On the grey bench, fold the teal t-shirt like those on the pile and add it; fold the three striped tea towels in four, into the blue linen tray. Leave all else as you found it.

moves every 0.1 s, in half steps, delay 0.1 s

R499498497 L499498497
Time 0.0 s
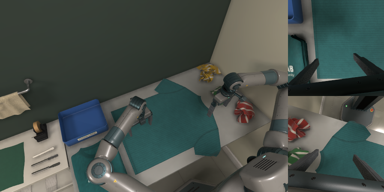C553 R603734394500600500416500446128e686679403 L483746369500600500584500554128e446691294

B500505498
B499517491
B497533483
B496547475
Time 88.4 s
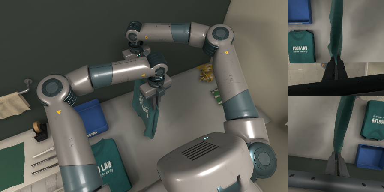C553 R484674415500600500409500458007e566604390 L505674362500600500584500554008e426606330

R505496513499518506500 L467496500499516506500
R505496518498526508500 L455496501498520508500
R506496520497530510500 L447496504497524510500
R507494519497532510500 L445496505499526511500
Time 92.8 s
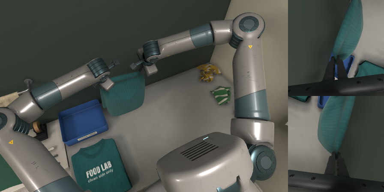C553 R488672420479587545460450577007e585592385 L436672396479587545572545447008e390615306

hold
hold
hold
hold
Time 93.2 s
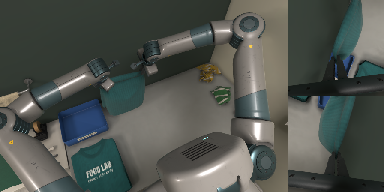C553 R488672420479587545460450577007e585592385 L436672396478587545572545447008e390615306

hold
B499504500
B496512500
B493524499
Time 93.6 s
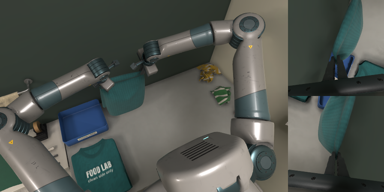C553 R488672420479587545460451577007e585592384 L436672396478587545572545447008e390615305

B489535499
B487546499
B484554499
B482560499
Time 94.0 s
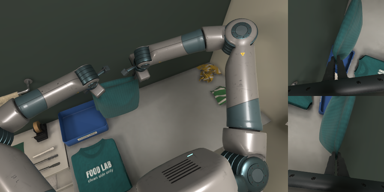C553 R476672409479587545460450577007e575591375 L425672385478587545572546447008e379615296

B480564499
B480566499
B481567498
B481565498
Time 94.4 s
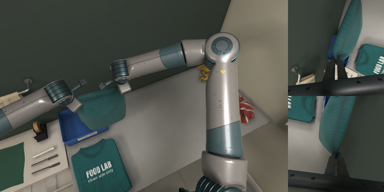C553 R456672391479587545460450577007e556592357 L404672367479587545572545447008e360615279

B482560499
B484554499
B486546499
B489537499
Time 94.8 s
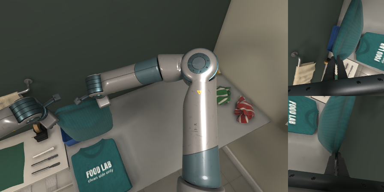C553 R437672373480587545460450577007e536592339 L385672350479586546571545447008e341615262

B492525500
B496514500
hold
hold
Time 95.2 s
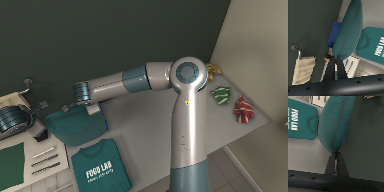C553 R430672367480587545460450577007e528592331 L378672343479586546571545447008e332615255

hold
hold
hold
hold
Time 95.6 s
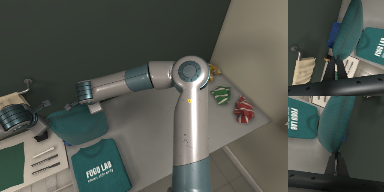C553 R432672368479587545461451577007e528592331 L380672345479587545571545446008e332615254

hold
hold
hold
hold
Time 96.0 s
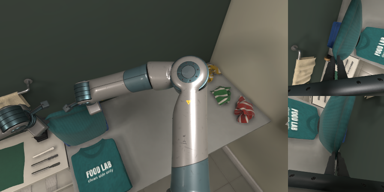C553 R431672368479587545460450577007e528592331 L379672344479587546571545447008e332615254

hold
hold
hold
hold
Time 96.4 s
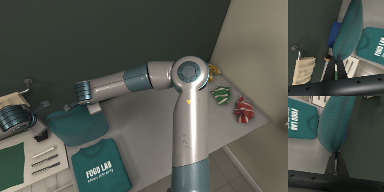C553 R431672368479587545460450577007e528592331 L379672344479587545571545447008e332615254

hold
hold
hold
hold
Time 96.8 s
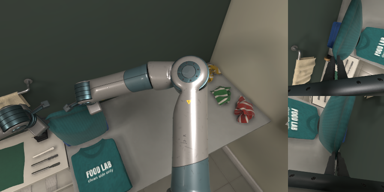C553 R431672368479587545460450577007e528592331 L379672344479587545571545447008e332615254

hold
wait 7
R500508496 L500508496
R498522495 L498520495
R494540493 L497540492
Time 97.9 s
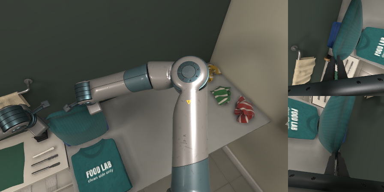C553 R431673368479587545461450577007e528592331 L379673344479587546571545447008e332615254

R493554492 L497554492
R494564493 L498564490
R499568488 L502566486
R507564479502500501500e491530515 L508562477499502502500
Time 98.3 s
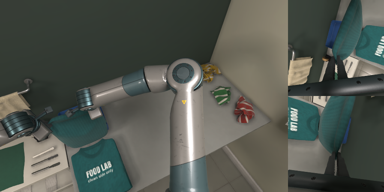C553 R430682367479587545460451577007e525596333 L378682343479587545571545447008e331620254

R514558469e494528513 L515558467498504504500
R519552458e500520509 L519552458498506504500
R522550453498500499500 L522550453497508503500
R524546449 L524546449497508503500
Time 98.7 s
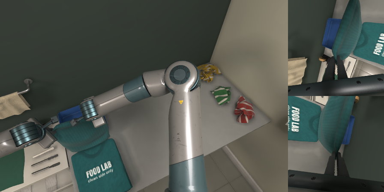C553 R432692362479586546460450577007e525600335 L381691338479587545570546445008e329624255

R524544447496500498500 L524544447495510502500
R525542446496500498500 L525542446494510504500
R526540444496500498500 L526540444494508504500
R526540444496500498500e498518508 L527540442494508504500
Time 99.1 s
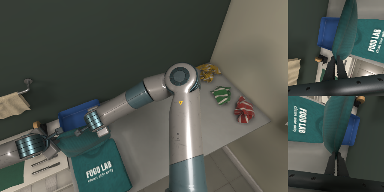C553 R436699354480587544460452578007e525603336 L384699330480587544566546440008e328628254

R526540444496500498500e497518507 L526540444495508502500
R526542444496500498500e494520508 L523540445495508502500
R526544444495500497500e496524509 L523542445495508502500
R525544446e493528510 L523544445493508501500
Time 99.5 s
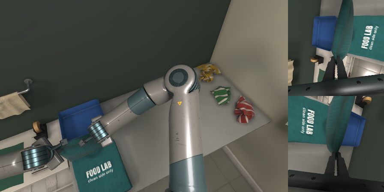C553 R440706346480588542459453579007e525606338 L388706322480588542563545436008e328631254

R525544446495500497500e495528511 L525544446493508501500
R525544446e490532511 L524544447493508501500
R525544446495500497500e489534510 L525544446495508502500
R524544447e488536512 L525546446495508502500
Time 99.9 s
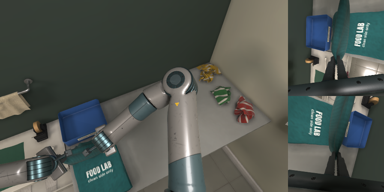C553 R444713337481590540459456580007e524610339 L392713313481590540560543432008e328635255

R524546447496502498500e488538512 L524544447495508502500
R524546447496502498500e488540512 L524546447493506501500
R524548447496500498500e486542511 L524546447
R524546449496500498500e484542510 L524546447496504500500
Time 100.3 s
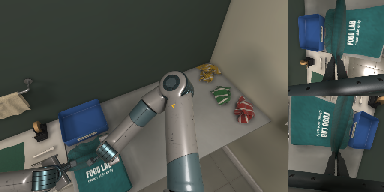C553 R447721329482591538459458581007e522616341 L396721305482591538556541428008e329640256

R524548449495500497500 L524546447496504500500
R524548449 L522548448
R522548448496500498500 L524548449496502498500
R522548448496500498500e490566511 L523548451495502497500
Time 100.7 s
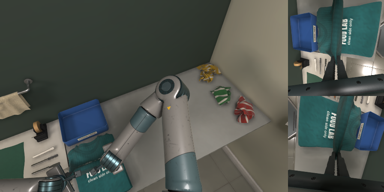C553 R451729321483592536458460582007e519623342 L400728297483591536555540427008e330646258

R523548451496500498500e500582509 L524550449
R523548451496500498500e501584507 L523548451496504500500
R525550450496500498500e497574505 L524550449496502500500
R524548449496500498500 L524548449496502500500
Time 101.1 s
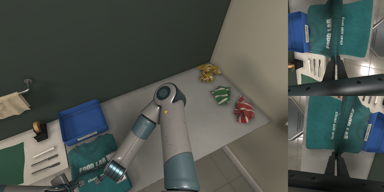C553 R454737314484593534458462582007e518635344 L403737290484592535555538425008e332654259

R524548449496500498500 L524548449496502498500
R522548448496500498500e496576498 L522548448496502498500
R524548449496500498500e509590495 L524548449496500498500
R524550449496500498500e508590493 L524550449496500498500
